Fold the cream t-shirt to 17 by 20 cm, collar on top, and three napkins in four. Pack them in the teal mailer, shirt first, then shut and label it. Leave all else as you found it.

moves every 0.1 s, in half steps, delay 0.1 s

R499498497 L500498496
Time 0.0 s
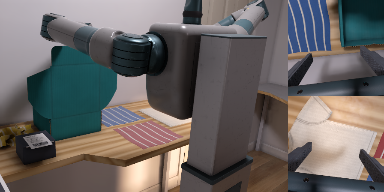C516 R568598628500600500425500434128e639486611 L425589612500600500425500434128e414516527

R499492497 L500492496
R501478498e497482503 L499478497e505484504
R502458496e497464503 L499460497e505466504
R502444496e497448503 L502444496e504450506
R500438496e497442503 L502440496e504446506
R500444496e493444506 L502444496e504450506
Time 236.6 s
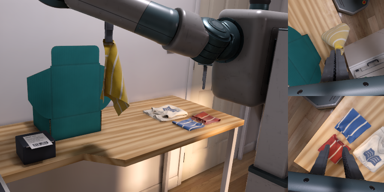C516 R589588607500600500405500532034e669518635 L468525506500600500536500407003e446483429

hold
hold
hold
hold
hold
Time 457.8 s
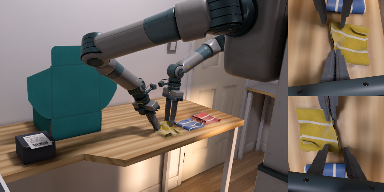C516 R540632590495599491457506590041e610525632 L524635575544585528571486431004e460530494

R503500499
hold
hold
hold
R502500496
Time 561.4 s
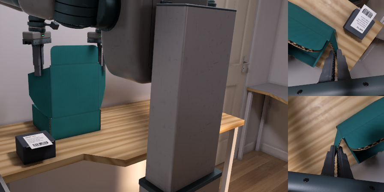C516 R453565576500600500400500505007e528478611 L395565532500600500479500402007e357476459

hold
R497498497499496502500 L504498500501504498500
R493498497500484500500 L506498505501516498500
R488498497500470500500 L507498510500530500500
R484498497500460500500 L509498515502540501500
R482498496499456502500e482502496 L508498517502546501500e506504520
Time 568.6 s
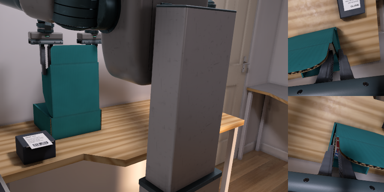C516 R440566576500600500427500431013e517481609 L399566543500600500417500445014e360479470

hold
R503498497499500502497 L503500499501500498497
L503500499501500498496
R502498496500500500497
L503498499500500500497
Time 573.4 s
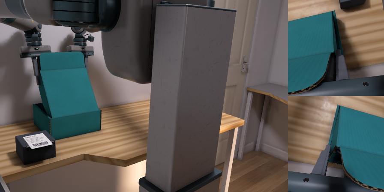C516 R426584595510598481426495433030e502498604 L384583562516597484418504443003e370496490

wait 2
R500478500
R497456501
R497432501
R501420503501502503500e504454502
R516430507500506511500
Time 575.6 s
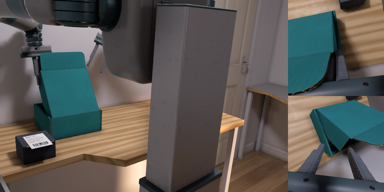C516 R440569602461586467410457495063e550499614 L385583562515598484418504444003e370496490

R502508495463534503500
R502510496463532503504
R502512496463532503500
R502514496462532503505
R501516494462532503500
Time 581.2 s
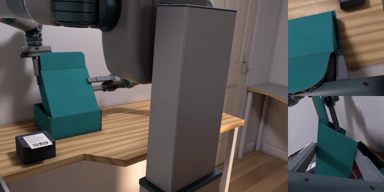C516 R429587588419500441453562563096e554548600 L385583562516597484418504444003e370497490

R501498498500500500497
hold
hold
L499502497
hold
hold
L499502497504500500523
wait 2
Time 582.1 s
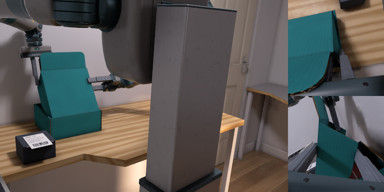C516 R429587588419499441453562563095e554548600 L385584563516598484418504443026e370497490

R499498497
hold
hold
L499476497
L498454499
L497424501
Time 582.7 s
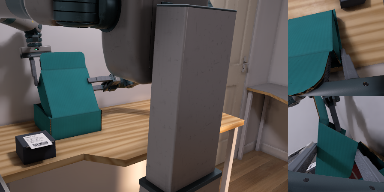C516 R429587588420499440452561563095e554548600 L384584562516598485418504443026e369497489

L497408501
L498396499504502502500e500442496
L499394497506502505500e498436490
L501392498510500507500e495434482
L502394496510500507500e495434476
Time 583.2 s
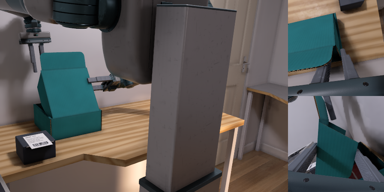C516 R429587588420499440452561563095e554548600 L384566563515598487417505444026e369486487

L502398495510496507500e496440479
L505406494508490508506
R501500498500502496507 L511422496505478509500
L521440498500466509509
L530454502497458507500
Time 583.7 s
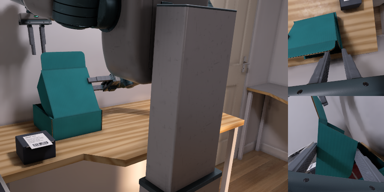C516 R429587588420498440452561563096e554548600 L384547563509599494420503440032e368474482

L535464505495454506504
L537474506495452506500
L535484505495452506504
L535490505498452505500
L533494504498452505503
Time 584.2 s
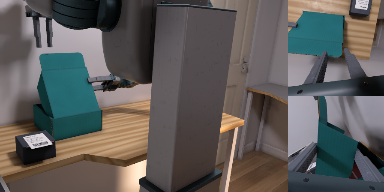C516 R429587588420499440453562563096e554548600 L391540564506600493443498418045e371467485

L531496503498452504500e517484516
L531498503498452504503
L531498503501452503500
L532500501501452503503
L530500500501452503500
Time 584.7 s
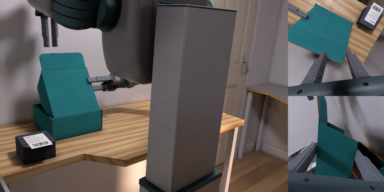C516 R429587588420499440453562563096e554548600 L397539566505600493474495404051e374463487

L530500500498452504504
L531500503498452504500
L532500501498452504503
L532500501499452502500
L530500500501452503503
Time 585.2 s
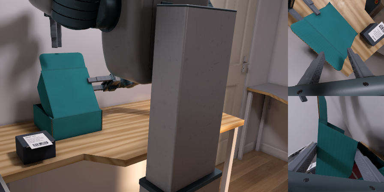C516 R429587588420500440453562563096e554548600 L404540567504600494507494400061e376461489

L530502500501452503500e518484514
L530502500500452504505
L532502501498452504500
L530504500499452502500
L527504499499460502500
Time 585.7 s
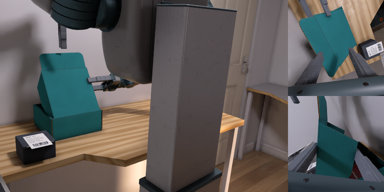C516 R429587588420500440453562563096e554548600 L410540568503600495541495409069e380457491

L521502498499468502500
L512500497
hold
hold
hold
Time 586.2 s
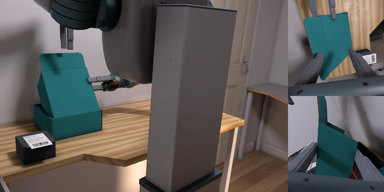C516 R429587588420500440453562563096e554548600 L414541568503600495559494419069e382455493

hold
hold
hold
L498498495
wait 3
L500498496
hold
hold
L498508499500498500500
L497518503499496497500
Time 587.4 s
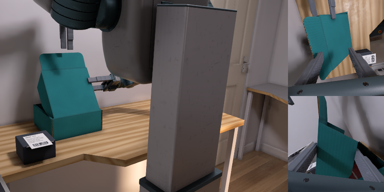C516 R429587588420500440453562563096e554548600 L414541568503600495559494419069e382455493

L495530506497494497500
L494536508495494496500
L494534508495494496500
L495528506495496496500
L491520511
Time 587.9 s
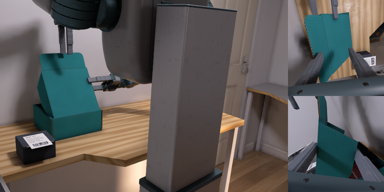C516 R429587588420500440453562563096e554548600 L413547570506600493562491422069e382460495

L484518517
L479520523
L477526527
L478534525
L479540523
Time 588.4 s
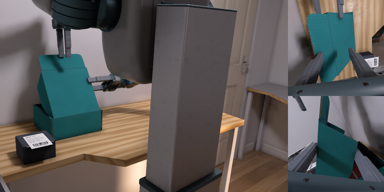C516 R429587588420500441453563563096e554548600 L409552574507599491562489422068e383465499

L482544520
L485548515
L489552510
L494554504e507538518
L499554497e505532513
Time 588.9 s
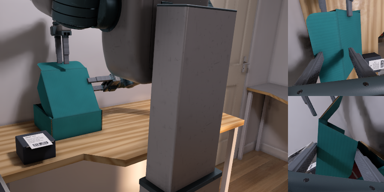C516 R429587588420500441454563563096e554548600 L406561579507599492562490422068e384472502

L503550493
L506546487
L509542484
L510538483
L511534481
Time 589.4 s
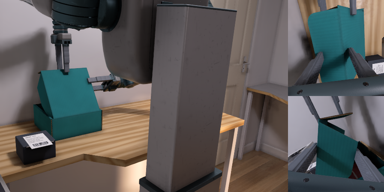C516 R429587588420500441454563563096e554547600 L407570578506600492562490422069e384476504

L511528481
L510520483
L508512486
hold
hold
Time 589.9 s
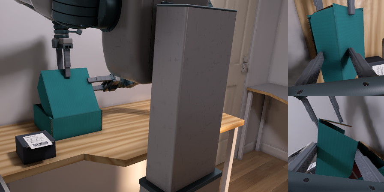C516 R429587588420500441454562563096e554547600 L408574576506600492562490422069e383478503

hold
L501502494
hold
R499498497500502500520
hold
hold
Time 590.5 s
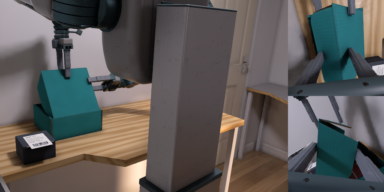C516 R429587588419500441454562563115e554547600 L408574576506599492562490422069e383478503

hold
R509498504
R526498516
R544498529
R556498536
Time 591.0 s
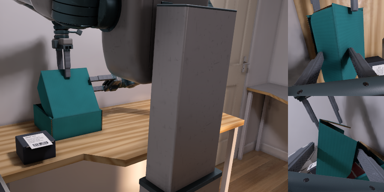C516 R431587590419500441454562563116e555547600 L408575576506599492562490422069e383478503

R554498535
R542496528
R526496516
hold
hold
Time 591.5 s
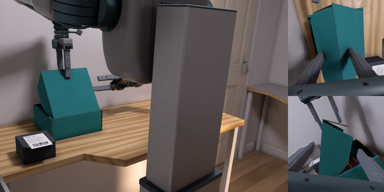C516 R440587596419500441454562563116e561546600 L408575576506599492562490422069e383478503

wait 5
R498498495
hold
hold
hold
hold
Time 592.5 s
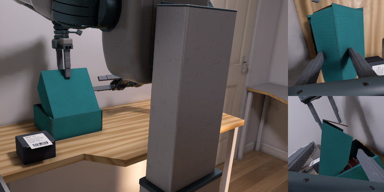C516 R440587596419500441454562563116e561546600 L408575576506599492562490422069e383478503

L502504496
L499510497500500500503
L498518499
L495526502498500499506
L494532504
L492538508498500499504
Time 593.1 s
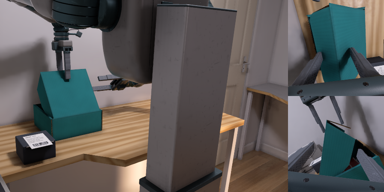C516 R440587596419500441454562563116e561546600 L408577577506599492562490422075e383480504

L493542506498500499500
L493544506498500499504
L494544504497500497500
L494542504497500497505
L495540502
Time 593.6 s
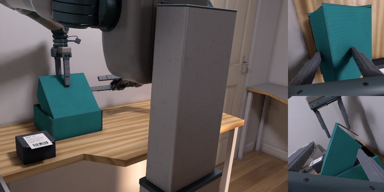C516 R440587596419500441454562563116e561546600 L406586579507599491562488422089e385487506

L497536501
L498524499498500499500
L499514497498500499497
hold
hold
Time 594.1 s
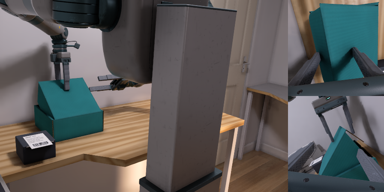C516 R440587596419500441454562563116e561546600 L405591580508599489562486422087e386492508

hold
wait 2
R513504482494500493497
R527512468488500484500
R544520452479502473500e545482503
R553526440475502467497e552478501
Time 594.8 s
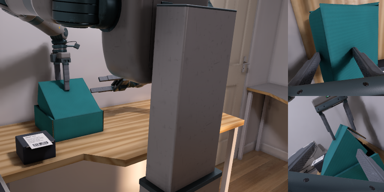C516 R442588593419502441457567561113e563545600 L405592580509599489562486422087e386493508

R557532436471502463500e552476501
R558536434469502462497e547478499
R555538435469502462500
R553538436469502462497
R553544431471504463500
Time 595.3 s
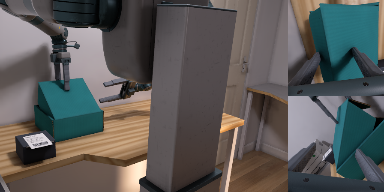C516 R453595581419510442478587545104e574540600 L405591580508599489562486422087e386493508

R555548426471508463497
R551554420470510465500
R543556418472512465497
R523560423473510466500
R498558431476510470497
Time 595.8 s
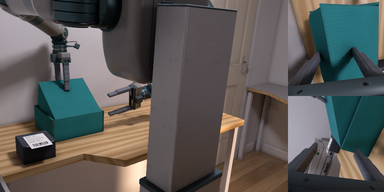C516 R463606567419519444504596526098e583539598 L405592580508599489562486422087e386493508

R468552433482506477500e459532499
R442546433489504484497e441540500
R425538432496502489500e428546499
R417534430499502493497e424548494
R412530432499502493500
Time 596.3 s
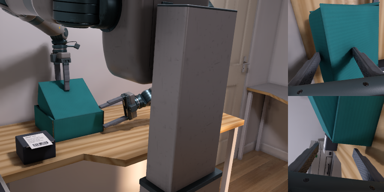C516 R455616553420524445518597515089e576546597 L405592580508599489562486422087e386493508

R414526438498502495497
R425520453500502496500
R442514472501502498497
R461508489
R477502497500500500497
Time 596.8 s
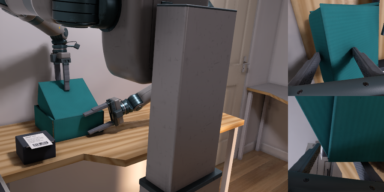C516 R440621544420525445521597514083e562554595 L405592580508599489562486422087e386493508

hold
R495498498500500500497
hold
R499498497501500498497
hold
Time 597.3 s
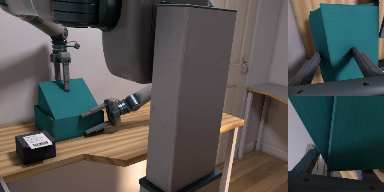C516 R438622544420525445521597514074e559555595 L405592580508599489562486422087e386493508

R501498498500500500497
hold
R499500497500500500497
R499498497
R499498497502500501497
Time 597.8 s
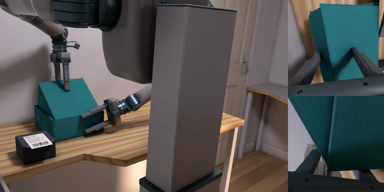C516 R438622544421526445521597514068e559555595 L405592580508599489562486422087e386493508

hold
R501498498500500500497
hold
R499498497500500500497
hold
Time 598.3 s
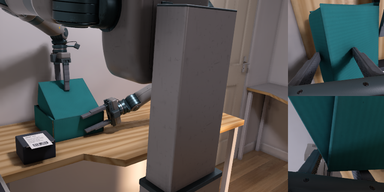C516 R438622544421526445521597514059e559555595 L405592580508599489562486422087e386493508

R499498497500500500497
hold
R501498498500500500497
hold
R499500497500502500497
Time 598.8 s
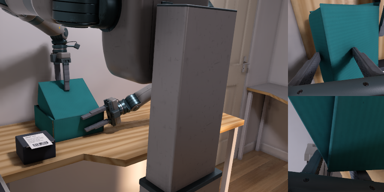C516 R438621544421525445521597514053e559555595 L405592580508599489562486422087e386493508

hold
R499498497500500500497
hold
R499498497501500498497
hold
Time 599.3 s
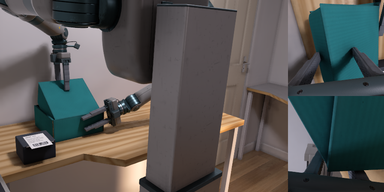C516 R438622544421525445521597514044e559555595 L405592580508599489562486422087e386493508

R499498497500500500497
hold
R501498498500500500497
hold
R501498498500500500497
